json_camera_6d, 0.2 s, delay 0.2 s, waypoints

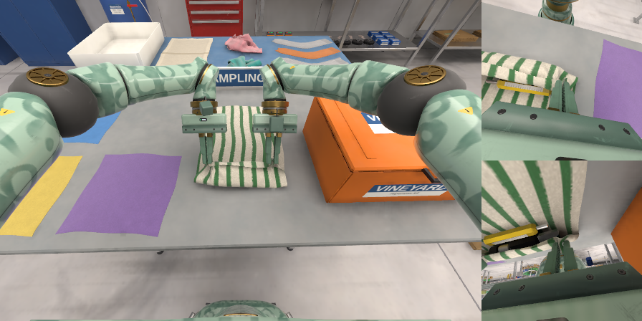R 87 -4 523, -1 97 23, 100 1 0, 9. L -91 -4 521, 2 97 24, -100 2 0, 3. Base. Head 0 52. Camera 470, 0 -62 -78
{"right": {"position": [0.087, -0.004, 0.523], "rotation": [0.000, -0.232, 0.973, 1.000, 0.009, 0.002], "gripper": 0.009}, "left": {"position": [-0.091, -0.004, 0.521], "rotation": [0.001, 0.239, -0.971, -1.000, 0.017, 0.003], "gripper": 0.003}, "base": [0.000, 0.000, 0.000], "head": [0.000, 0.900]}

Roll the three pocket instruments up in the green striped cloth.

{"right": {"position": [0.089, -0.007, 0.535], "rotation": [0.000, -0.235, 0.972, 1.000, 0.010, 0.002], "gripper": 0.005}, "left": {"position": [-0.093, -0.007, 0.534], "rotation": [0.001, 0.239, -0.971, -1.000, 0.017, 0.003], "gripper": 0.000}, "base": [0.000, 0.000, 0.000], "head": [0.008, 0.899]}
